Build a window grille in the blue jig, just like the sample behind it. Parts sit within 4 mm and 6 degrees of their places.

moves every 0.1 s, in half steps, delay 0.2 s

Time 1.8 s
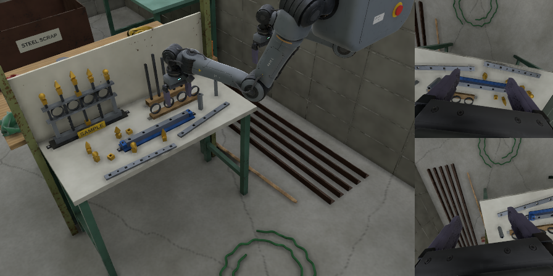C541 R552731647500600500420500440094e632695609 L455740583500600500420500440094e532695538

hold
L499500502
L497498505501504503500
L491496511500508507500
L484496518500514512500
L478492529500520516500
L474490538499524521500
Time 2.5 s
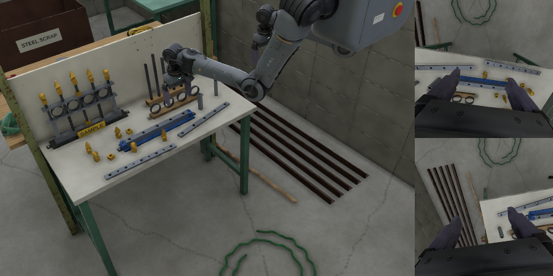C541 R552732647500600500420500440094e632695609 L454739584497600500418498443094e532694538

L474488547499530525500
L474486557500538531500
L477484568501544533500
L484484577501548533500
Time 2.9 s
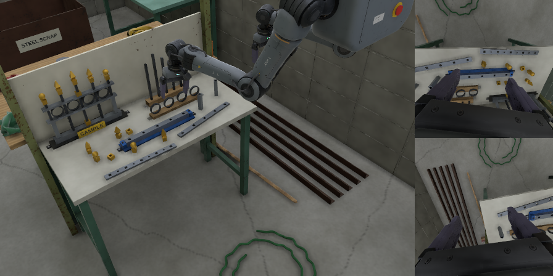C541 R552732647500600500420500440094e632695609 L448737592482598501410484459094e529694537

L492484586500554535500
L504488596500560535500
L522492602500566535500e483494490
L539492616504568535500e482492491
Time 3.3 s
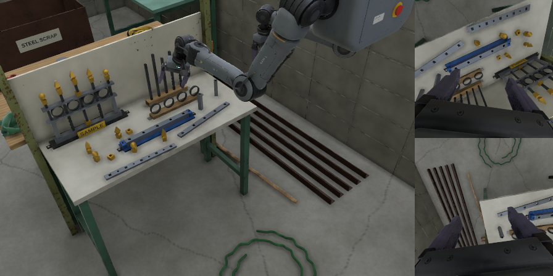C541 R552731647500600500420500440094e632695609 L445734609460591512408460493094e525692533

L556484630511566532500e473486498
L573472645518566528500e465478511
L590458656524564522500e461472525
L608446660528562512500e458464542
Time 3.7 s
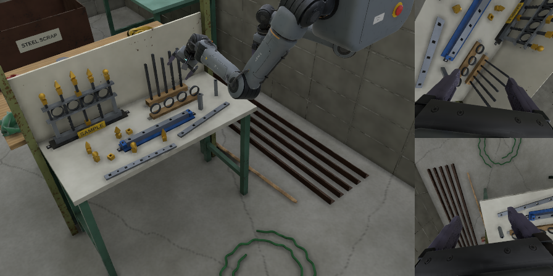C541 R552732647500600500420500440094e632695609 L453732635450578538429438534094e519690532

L625442652528560503500e455458550
L634448626524560498500e455452550
L638462596518560494500e455446547
L636478565511560490500e456442546
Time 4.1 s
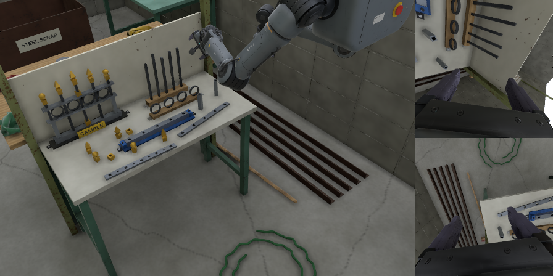C541 R552732647500600500420500440094e632695609 L477721669468562572457423547094e510682541

L623492533502556485500e459438540
L606506504492552483500e460434539
L584518478483548482500e464432536
L560524455476542481500e465430530
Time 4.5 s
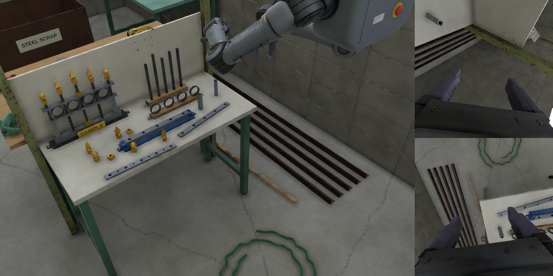C541 R552731647500600500420500440094e632695609 L506716683507556582475421556094e501670550

L534526436469536481500e468428525
L510526422464528483500e470430522
L488518416459520482500e475430518
L469510408457512483500e476430516
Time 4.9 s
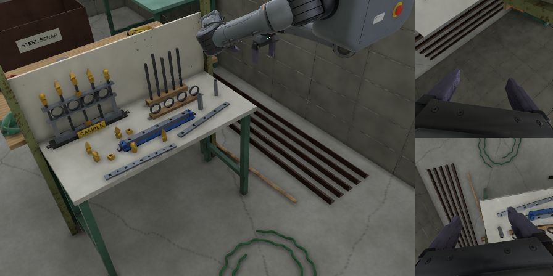C541 R552732647500600500420500440094e632695609 L520721674539566564486435575094e494655557

L457500410457506486500e479432511
L447492411456500487500e485436509
L441484420456494492500e490438513
L437484445456486506500e499440528
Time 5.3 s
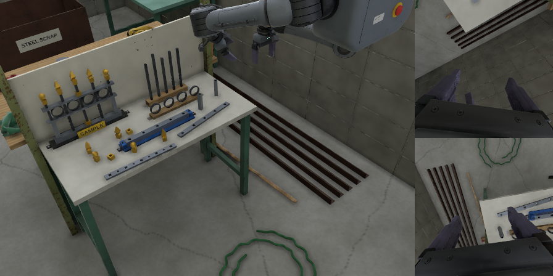C541 R552732647500600500420500440094e632695609 L515724654553576537488463592094e488640559

L436486478459482524500e514444546
L436482501464478536500e523446554
L433476510469478542500e528450554
L434470511477480542500e527454547
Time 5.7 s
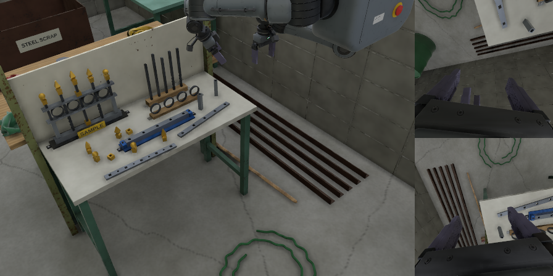C541 R552731647500600500420500440094e632695609 L501722642547587516479493598094e488628564

L440466510483482539500e524456538
L447466510488484535500e522462530
L458470507491488527500e519472526
L469474505493490519500
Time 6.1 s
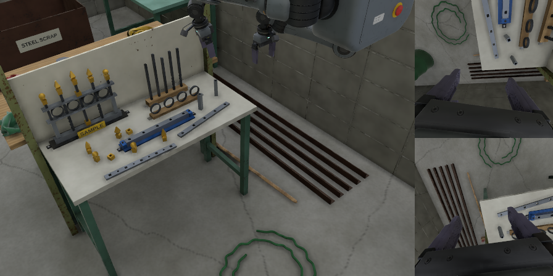C541 R552731647500600500420500440094e632695609 L487716644517598504465502593094e493617574

L478482505497494512500
L490492501499498506500
hold
hold
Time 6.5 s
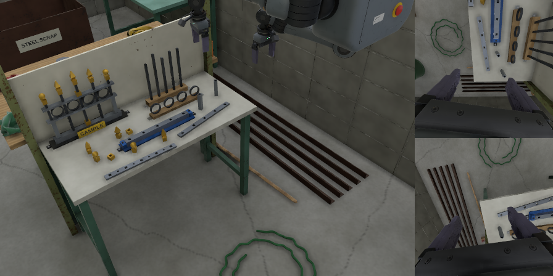C541 R552731647500600500420500440094e632695609 L479710645501600500457500590094e497613578

hold
B501502496
B505508485
L499500502 B510515470
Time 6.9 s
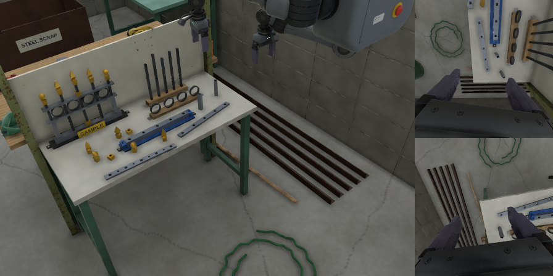C541 R552732647500600500420500440094e632695609 L479710645500600500457500590094e497613578

B515522456
B519528444
B521532436
B523534432
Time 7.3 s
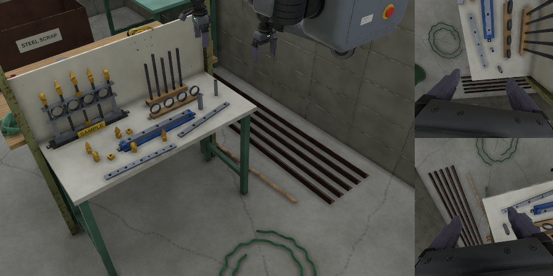C541 R553732653500600500414500449094e629695607 L481710659500600500467500594094e492613588

B523534432
B522532436
B519528444
B515523455
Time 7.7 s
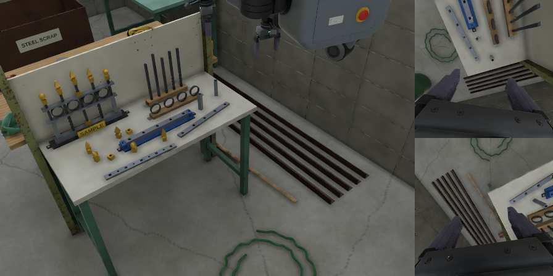C541 R558731664500600500405500468094e623695603 L488710685500600500487500599094e485613612

B510516469
B504508484
hold
hold
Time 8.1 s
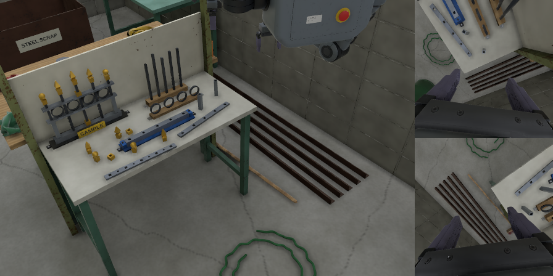C541 R561731670500600500402500480094e617695601 L494710699500600500500500600094e482613630

hold
hold
hold
hold
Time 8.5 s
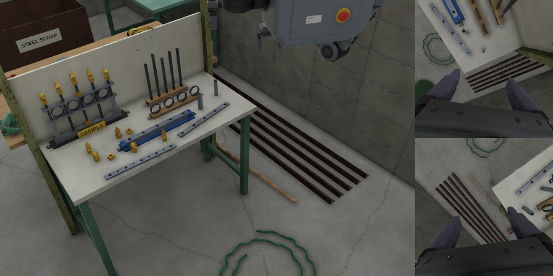C541 R561732670500600500402500480094e617695601 L495710699500600500500500600094e482613631

R495498504503498499500
R487490513509494501500
R473480525518490502500
R458472535527484502500
R444464541535480505500
R433456541541474506500
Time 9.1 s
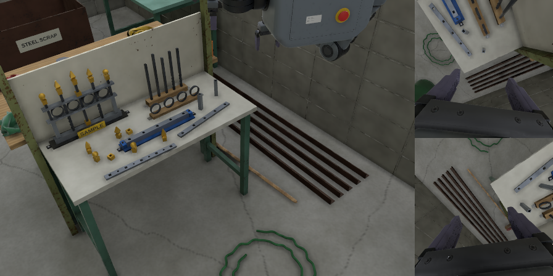C541 R558729673500600507403501476094e618695603 L495710699500600500500500600094e482613631

R420450535542466507500
R410450525544460508500
R403456509543454510500e518472558
R403468490540448511500e521466565
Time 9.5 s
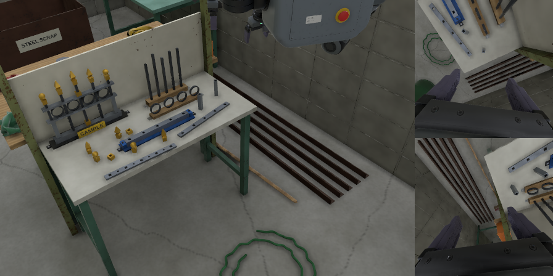C541 R544720682492593535410508458094e621691613 L495710699500600500500500600094e482613631

R413486470533444508500e526462565
R430510450524442503500e527460563
R454536437516440496500e530454563
R486562431508440491500e533450560
